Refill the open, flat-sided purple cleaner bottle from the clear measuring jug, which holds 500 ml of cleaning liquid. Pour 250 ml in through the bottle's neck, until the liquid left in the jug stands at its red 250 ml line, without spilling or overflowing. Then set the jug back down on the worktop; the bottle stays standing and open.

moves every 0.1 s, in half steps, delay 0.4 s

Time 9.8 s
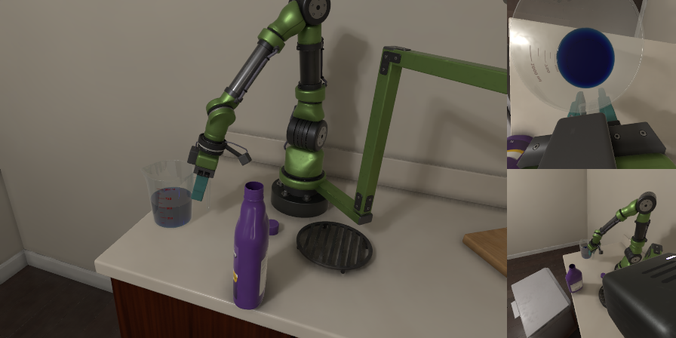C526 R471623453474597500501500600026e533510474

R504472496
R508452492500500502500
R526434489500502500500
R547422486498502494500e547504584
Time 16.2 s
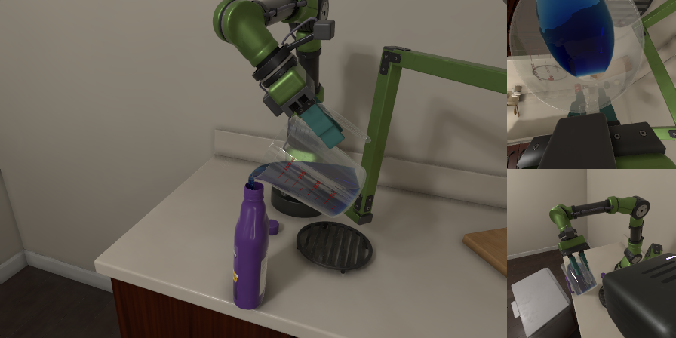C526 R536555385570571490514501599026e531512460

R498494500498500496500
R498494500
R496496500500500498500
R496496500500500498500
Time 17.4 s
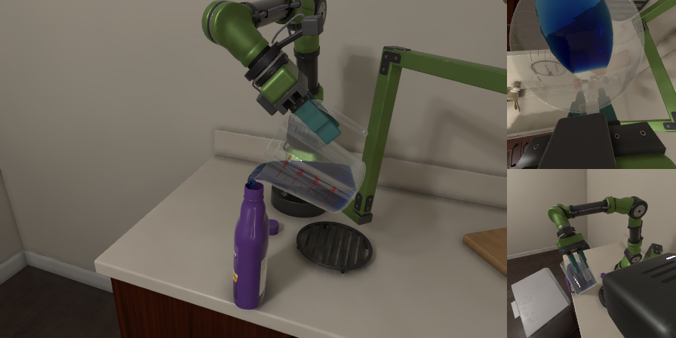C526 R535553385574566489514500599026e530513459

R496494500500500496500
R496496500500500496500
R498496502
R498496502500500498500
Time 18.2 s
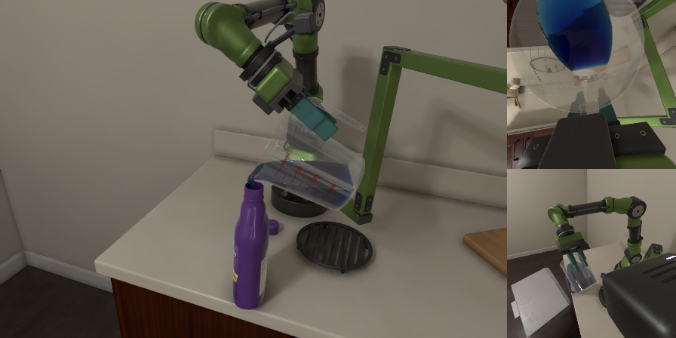C526 R534551386577563489514500599026e529513459

hold
hold
hold
hold
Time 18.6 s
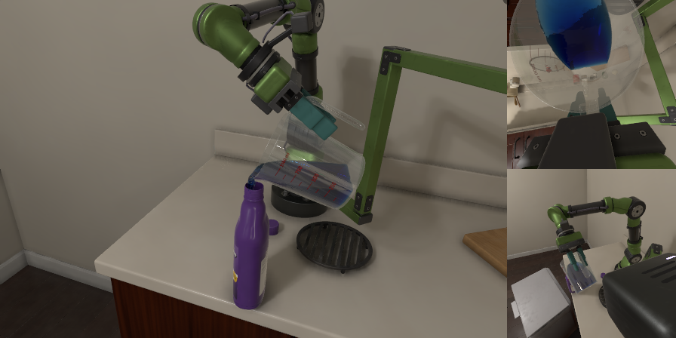C526 R534551386578562489514500599026e529513459

hold
hold
hold
hold
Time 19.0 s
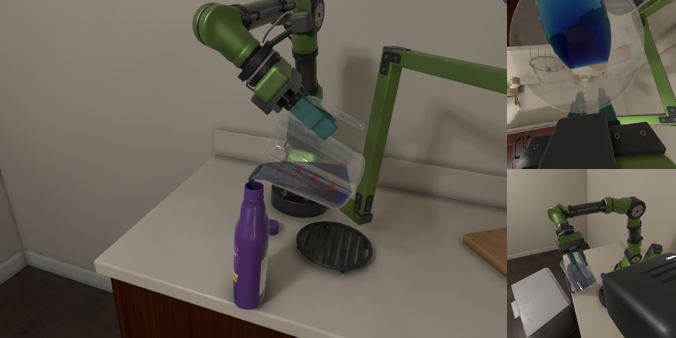C526 R534551386578562489514500599026e529513459

hold
hold
hold
hold
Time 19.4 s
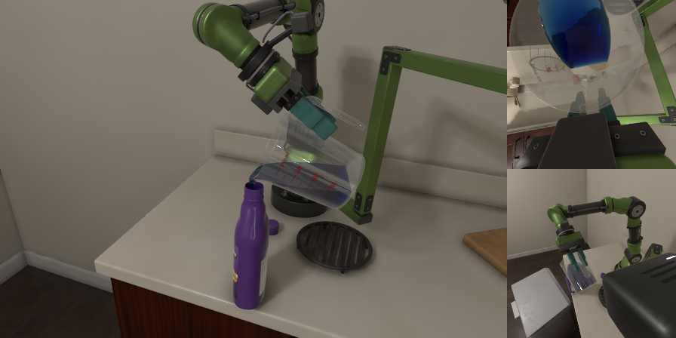C526 R534551386578562489514500599026e529513459

hold
hold
hold
hold
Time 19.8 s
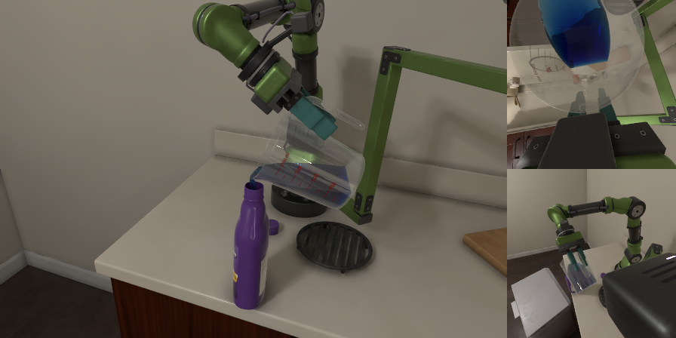C526 R534551386578562489514500599026e529513459

hold
hold
hold
hold
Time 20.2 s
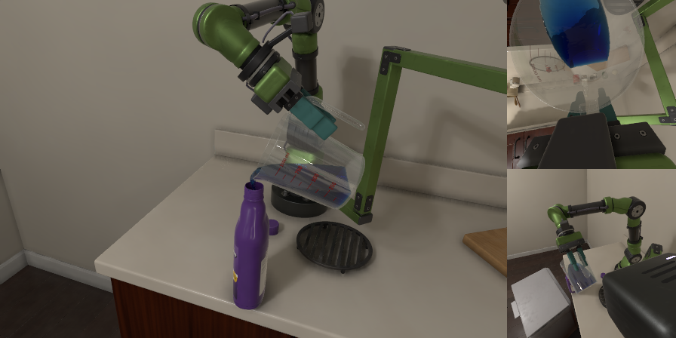C526 R534551386578562489514500599026e529513459

hold
hold
hold
hold
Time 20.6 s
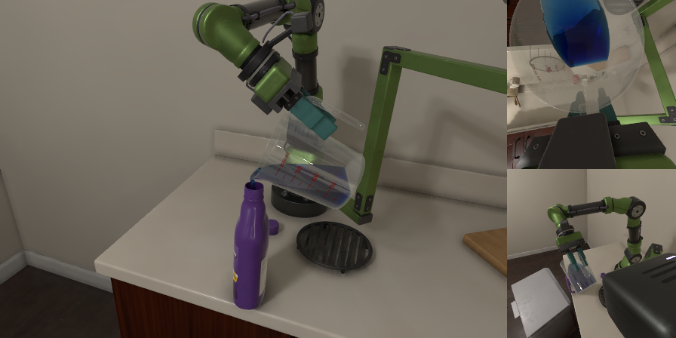C526 R534551386578562489514500599026e529513459

hold
hold
hold
hold
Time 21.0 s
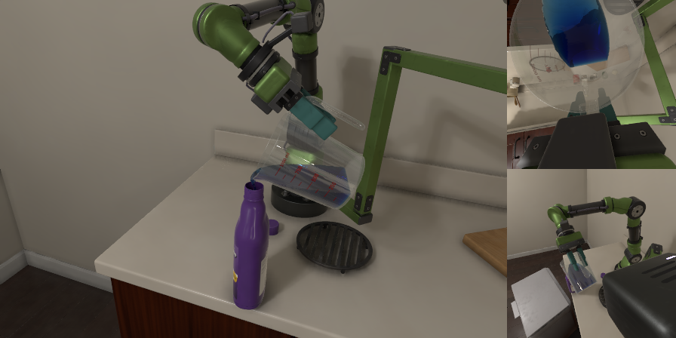C526 R534551386578562489514500599026e529513459

hold
hold
hold
hold
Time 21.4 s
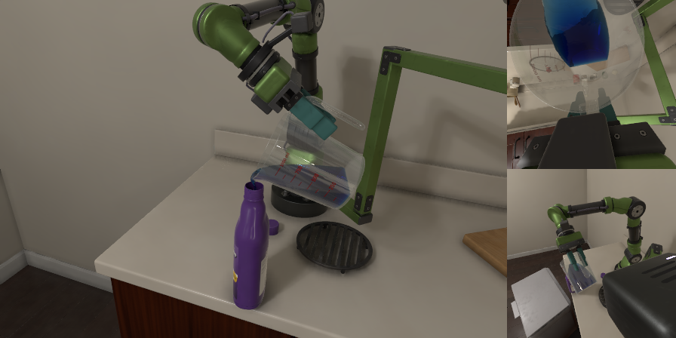C526 R534551386578562489514500599026e529513459

hold
hold
hold
R504502498500500504500
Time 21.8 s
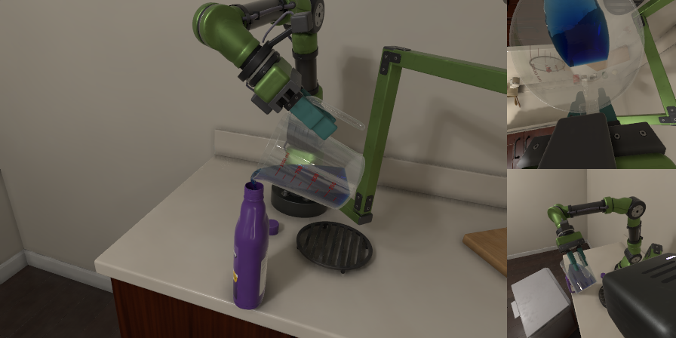C526 R534551386578562489514500599026e529513459

R508508498500498510500
R514518498501498518500
R518526497503500524500
R520528497503502526500
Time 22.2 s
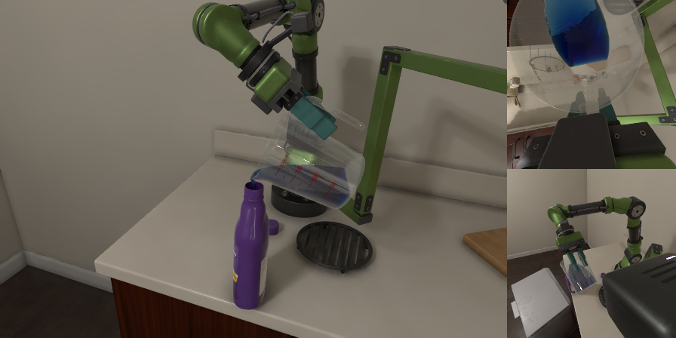C526 R534551385578562489514500599026e529513459

R520528499503500526500
R520526499503500526500
R518524497503500526500
R516518497503500522500
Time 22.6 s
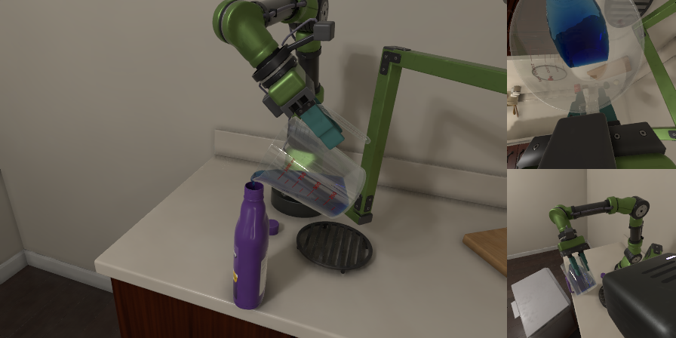C526 R537556385568573490513500599026e531512460

R510516502503500520500
R503516516501500516500
R499514534502498512500
R488514556502498508500
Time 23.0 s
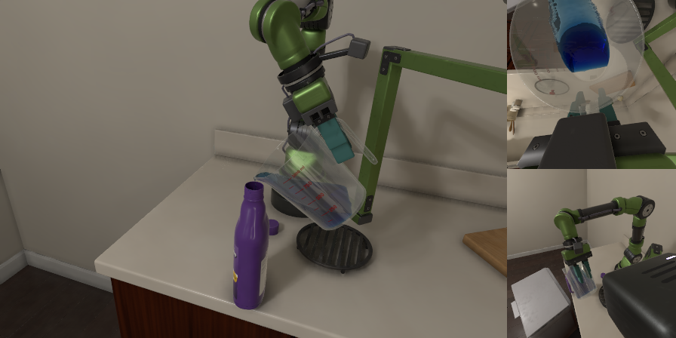C526 R541562384552585492513501599026e535511463

R482514573502498506500
R475516587502498506500
R471518595502496506500
R465522597502496506500
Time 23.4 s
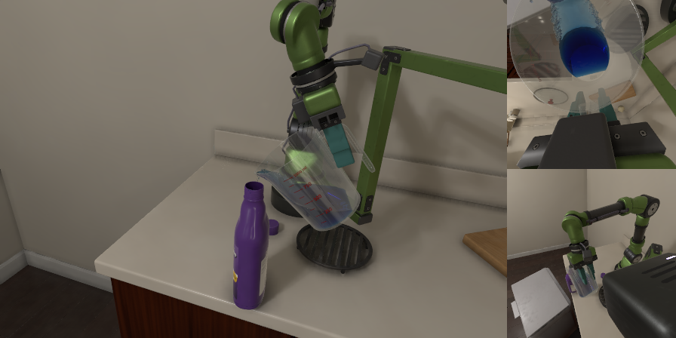C526 R542565389543590494512501599026e537510466

R461522597502496506500
R453524595502496506500
R447526590502496508500
R439532584502496512500
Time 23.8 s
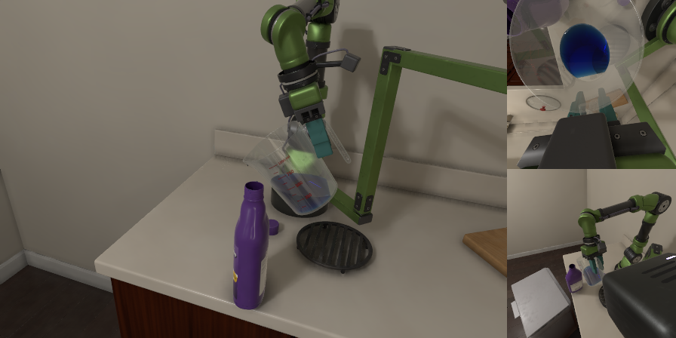C526 R536570408540592495511501599026e542509481

R433536578501496516500
R424540570501496522500
R418544559503496526500
R412548549503496530500
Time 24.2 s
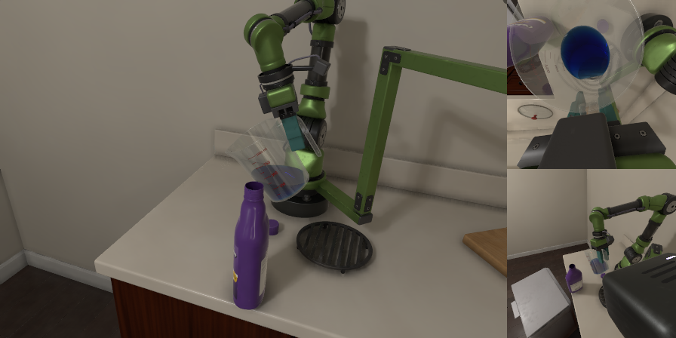C526 R526576428535593497509500600026e547511493

R407552541503496532500
R405556533503496534500
R405558525503496536500
R407560521501496536500
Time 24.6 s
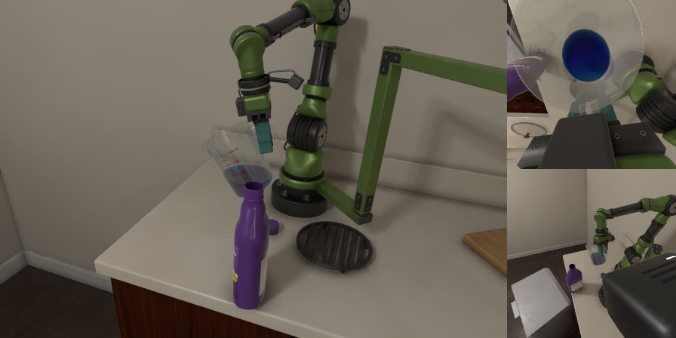C526 R510585442520598498506501600026e551512498

R409562517501498534500
R420564513501498528500
R432562512501498524500
R448558510501498518500
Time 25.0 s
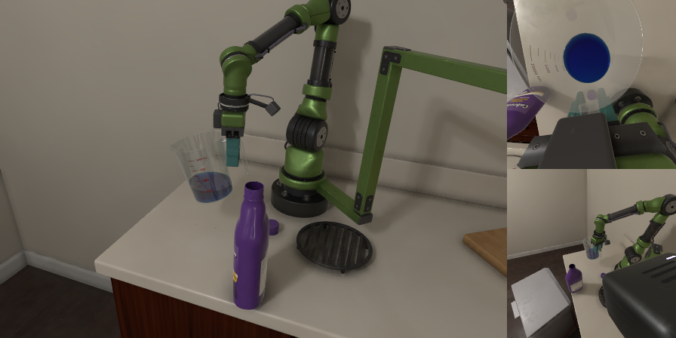C526 R491598448496600500503500600026e550511494

R462552509500498512500
R476542507
R486532506
R492524504
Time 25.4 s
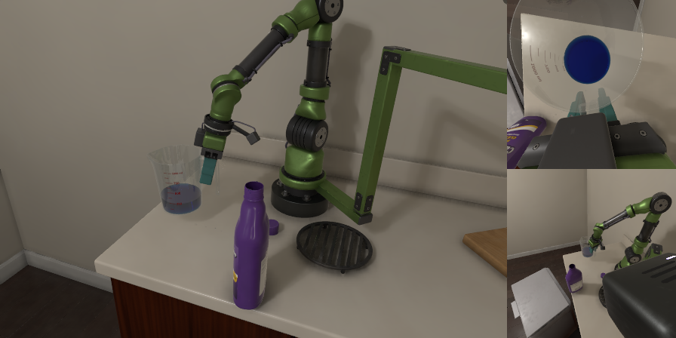C526 R475612451478597500501500600026e543509485

R496518502
R498508500
R500502500
R500500500
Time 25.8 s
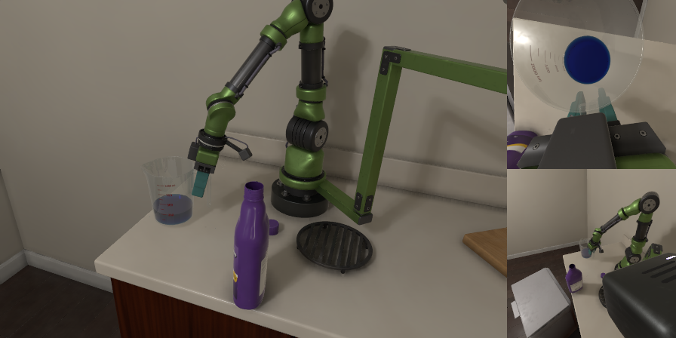C526 R471621453475597500500500600026e535509477

hold
hold
hold
hold
